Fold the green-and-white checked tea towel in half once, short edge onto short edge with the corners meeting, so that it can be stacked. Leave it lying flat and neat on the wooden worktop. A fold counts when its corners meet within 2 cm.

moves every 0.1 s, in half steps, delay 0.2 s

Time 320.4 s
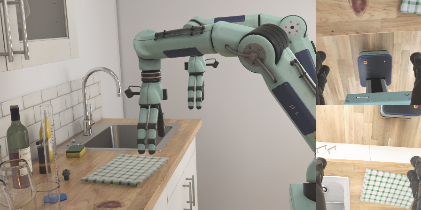C510 R536571658500600500476500403153t500408677i515590678m485590678e621508632 L493581554500600500524500597152t500592677i515409678m485409678e562513498

hold
R500496500 L500496500
R500486500e500486500 L500486500e500486500
R500470500e500470500 L500472500e500470500
R500458500e500458500 L500458500e500458500
R500448500e500456500 L500448498e500456500
R500446500e500456500 L500446500e502456500
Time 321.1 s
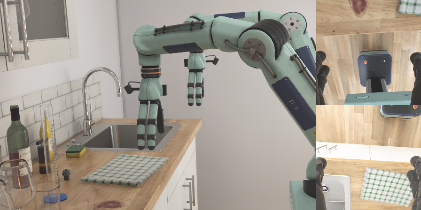C510 R536567658500600500476500403153t500408677i515590678m485590678e621505632 L493577554500600500524500597152t500592677i515409678m485409678e562511498

R500452498e500458500 L500452500e500456500
R500458498e500458500 L500458500e500458500
R500460500e500458500 L500460500e500458500
R500458500e500458500 L500458500e500458500
R500458500e500458500 L500458500e500458500
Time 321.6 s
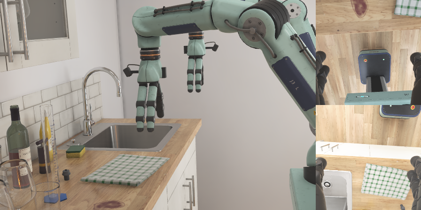C510 R536554658500600500476500403153t500408677i515590678m485590678e621493632 L493564554500600500524500597152t500592677i515409678m485409678e562499498

R500458500e500458500 L500458498e500458500
R500458500e500458498 L500458498e500458500
R500458500e500458498 L500458500e500458500
R500462500e500458500 L500462500e500458500
R500474500e502458502 L500472500e500458498
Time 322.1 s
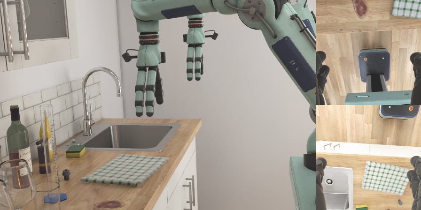C510 R536543658500600500477500403153t500408677i515590678m485590678e621482632 L493553554500600500524500597152t500592677i515409678m485409678e562488498

R500488500 L500486500
hold
hold
L500498500
hold
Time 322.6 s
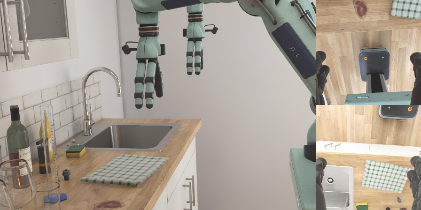C510 R536538658500600500476500403153t500408677i515590678m485590678e621475632 L493548554500600500524500597152t500592677i515409678m485409678e562480498

Rt500501500i500499500m500499500
R488510489500516500500t500504500i500496500m500496500
R473524479502536500500t500508500i500492500m500492500
R459536468502554500500t500510500i500490500m500490500e468502489
R452544462502564500500t500511500i500490500m500490500e459500476
R448546458502566502500t500509500i500490500m500490500e451500466
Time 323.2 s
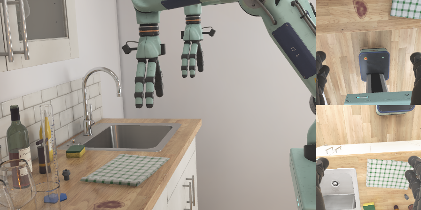C510 R532541656500600501460501408147t500414677i515584679m485584679e619475632 L493548554500600500524500597152t500592677i515409678m485409678e562480498

R446546458502570502500t500507499i500490499m500490499e448502458
R446546460502572502500t500506499i500490499m500490499e444502449
R446548460504572504500t500506500i500490500m500490500e444506449
R446548458504572504500t500507500i500490500m500490500e448510458
R446548458504574504500t500508500i500489500m500489500
